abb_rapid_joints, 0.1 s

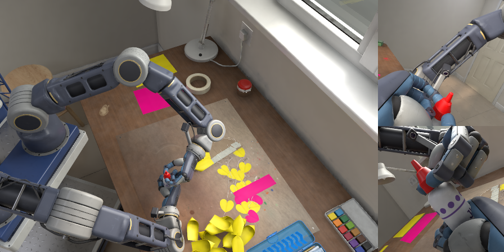R joints 3 72 16 81 -114 -85 118, 636 123 855, -84 54 -5, 54 84 4, 0, tips 11 46 94, 17 31 64, 5 29 63, -7 24 57. L joints 32 65 29 76 38 89 -58, 666 95 912, -78 -53 -32, -54 84 -7, 3, tips 14 -25 90, 15 -51 92, 4 -29 61, -8 -35 48. Torso joints 485. Camera 887 -334 1794, -19 58 -79, 95 31 0
T_ROB_R: MoveAbsJ [3.0,71.8,16.0,80.5,-113.6,-85.1,117.7], vmax, fine, tool0;
T_ROB_R: g_MoveTo 0.0;
T_ROB_R: Set_thumb [10.8,46.4,94.3];
T_ROB_R: Set_index [17.0,30.8,64.2];
T_ROB_R: Set_middle [4.7,29.0,62.6];
T_ROB_R: Set_ring [-7.5,24.4,57.4];
T_ROB_L: MoveAbsJ [31.6,65.1,29.0,76.2,37.8,89.0,-57.9], vmax, fine, tool0;
T_ROB_L: g_MoveTo 2.5;
T_ROB_L: Set_thumb [13.9,-25.0,90.3];
T_ROB_L: Set_index [14.9,-51.4,91.6];
T_ROB_L: Set_middle [4.1,-28.8,61.2];
T_ROB_L: Set_ring [-8.4,-34.6,47.8];
Set_torso [484.9];

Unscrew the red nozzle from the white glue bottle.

T_ROB_R: MoveAbsJ [3.0,71.7,16.0,80.5,-113.5,-85.0,117.9], vmax, fine, tool0;
T_ROB_R: Set_thumb [14.3,63.2,84.1];
T_ROB_R: Set_index [16.5,28.6,57.5];
T_ROB_R: Set_middle [5.0,28.5,56.6];
T_ROB_R: Set_ring [-7.6,25.5,54.7];
T_ROB_L: MoveAbsJ [31.7,65.0,29.0,76.7,37.9,88.6,-58.0], vmax, fine, tool0;
T_ROB_L: g_MoveTo 0.0;
T_ROB_L: Set_thumb [16.5,-43.0,80.7];
T_ROB_L: Set_index [18.8,-33.7,80.4];
T_ROB_L: Set_middle [4.3,-29.1,67.4];
T_ROB_L: Set_ring [-8.4,-34.9,48.3];
